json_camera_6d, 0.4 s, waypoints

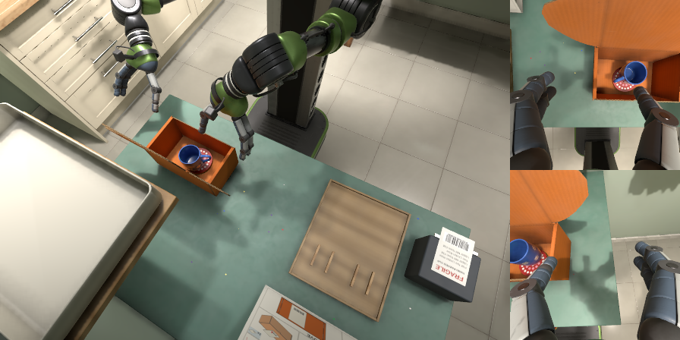R -346 -209 763, -31 86 41, -88 -42 22, 114, tips 0 -66 146, 12 65 147, -12 65 147. L -79 -75 648, -19 70 69, -84 -48 25, 116, tips 0 67 146, 12 -65 147, -12 -65 147. Base. Camera 753, -5 -40 -91
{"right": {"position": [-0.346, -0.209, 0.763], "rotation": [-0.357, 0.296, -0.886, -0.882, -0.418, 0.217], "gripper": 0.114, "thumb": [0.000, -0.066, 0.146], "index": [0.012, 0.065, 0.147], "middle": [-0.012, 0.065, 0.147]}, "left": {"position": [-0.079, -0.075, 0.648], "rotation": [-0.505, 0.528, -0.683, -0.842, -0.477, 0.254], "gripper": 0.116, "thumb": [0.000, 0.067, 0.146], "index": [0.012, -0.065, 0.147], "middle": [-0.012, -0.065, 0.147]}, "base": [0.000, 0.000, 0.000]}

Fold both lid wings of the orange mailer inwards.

{"right": {"position": [-0.350, -0.190, 0.738], "rotation": [-0.242, 0.346, -0.906, -0.942, -0.306, 0.135], "gripper": 0.080, "thumb": [0.000, -0.048, 0.146], "index": [0.012, 0.047, 0.147], "middle": [-0.012, 0.048, 0.147]}, "left": {"position": [-0.084, -0.056, 0.632], "rotation": [-0.602, 0.416, -0.681, -0.752, -0.583, 0.308], "gripper": 0.084, "thumb": [0.000, 0.051, 0.146], "index": [0.012, -0.048, 0.147], "middle": [-0.012, -0.048, 0.147]}, "base": [0.000, 0.000, 0.000]}
